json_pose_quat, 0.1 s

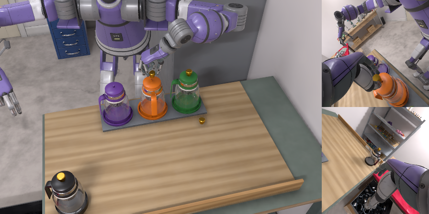R 532 -298 253, 0 0 -100, 82 58 0, 87, tips 15 -4 125, 24 97 126, 6 98 125, -10 40 66. L 337 180 235, 0 0 -100, -8 100 0, 19, tips 15 -29 124, 24 -62 125, 7 -63 125, -11 -43 56. Base. Camera 1325 257 1125, -67 -3 -74, -4 100 0
{"right": {"position": [0.532, -0.298, 0.253], "rotation": [0.002, 0.459, 0.888, -0.002], "gripper": 0.087, "thumb": [0.015, -0.004, 0.125], "index": [0.024, 0.097, 0.126], "middle": [0.006, 0.098, 0.125], "ring": [-0.010, 0.040, 0.066]}, "left": {"position": [0.337, 0.180, 0.235], "rotation": [0.002, 0.042, -0.999, -0.002], "gripper": 0.019, "thumb": [0.015, -0.029, 0.124], "index": [0.024, -0.062, 0.125], "middle": [0.007, -0.063, 0.125], "ring": [-0.011, -0.043, 0.056]}, "base": [0.000, 0.000, 0.000]}

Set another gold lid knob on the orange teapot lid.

{"right": {"position": [0.533, -0.298, 0.253], "thumb": [0.015, -0.004, 0.124], "ring": [-0.010, 0.041, 0.066]}, "left": {"position": [0.337, 0.180, 0.230], "rotation": [-0.002, 0.042, -0.999, 0.002], "gripper": 0.004, "thumb": [0.016, -0.041, 0.121], "index": [0.023, -0.055, 0.124], "middle": [0.006, -0.057, 0.123], "ring": [-0.010, -0.043, 0.056]}}
